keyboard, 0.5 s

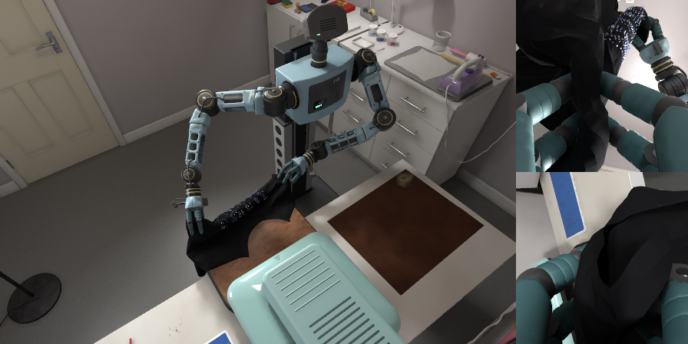R -321 1097 691, 9 53 -84, -5 85 53, 1, tips 18 -5 132, 19 12 132, -19 10 132, -19 -6 132. L 23 1122 955, -80 20 -56, -16 -98 -11, 0, tips 18 0 128, 19 -16 129, -19 -18 130, -19 0 128. Camera 1991, -6 74 67, 100 7 0

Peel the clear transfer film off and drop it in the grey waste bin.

R> a4 f20 w6 e1 x1 L> a4 f24 w8 x1
